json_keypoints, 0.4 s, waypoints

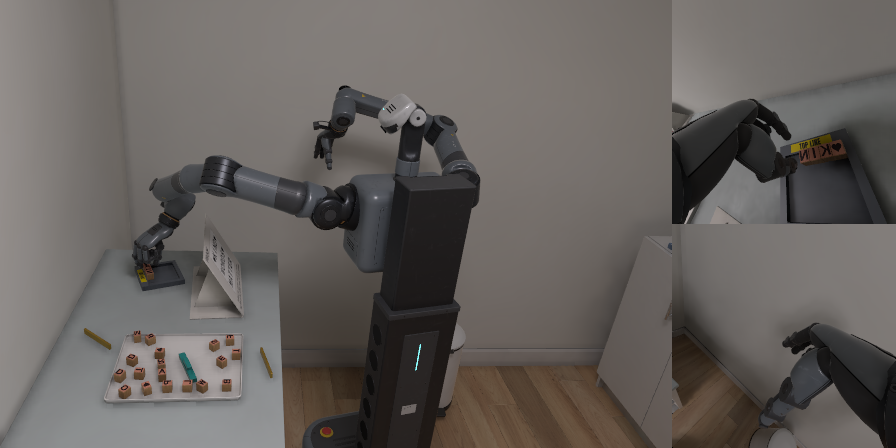R 498 85 331, 0 0 -100, 100 0 0, 96, tips 17 -13 122, 29 106 123, 6 107 125, -18 107 121. L 345 681 69, 1 2 -100, 46 -89 -2, 15, tips 16 -24 123, 25 -69 125, 6 -43 72, -13 -40 64. Base. Camera -1256 693 959, 85 -32 -42, -32 -94 8
{"right": {"points": [498.2, 85.6, 450.7, 440.1, 85.5, 330.7, 556.1, 85.5, 330.6], "thumb": [16.8, -12.7, 121.9], "index": [29.1, 106.0, 123.5], "middle": [5.6, 107.0, 124.6], "ring": [-18.0, 106.8, 121.1]}, "left": {"points": [343.8, 677.7, 188.9, 353.0, 665.0, 68.6, 336.9, 696.5, 69.2], "thumb": [16.2, -24.0, 123.2], "index": [25.5, -68.7, 124.7], "middle": [5.6, -43.1, 72.3], "ring": [-13.1, -40.1, 64.4]}, "base": [0.0, 0.0, 0.000]}

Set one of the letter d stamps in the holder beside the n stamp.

{"right": {"points": [497.9, 85.5, 450.8, 439.8, 85.5, 330.8, 555.8, 85.5, 330.8]}, "left": {"points": [242.3, 693.5, 202.8, 257.7, 686.9, 82.6, 226.5, 704.2, 83.0], "thumb": [16.3, -23.6, 123.3], "index": [25.2, -68.8, 124.7], "middle": [5.6, -44.0, 74.8], "ring": [-13.3, -40.0, 65.8]}}
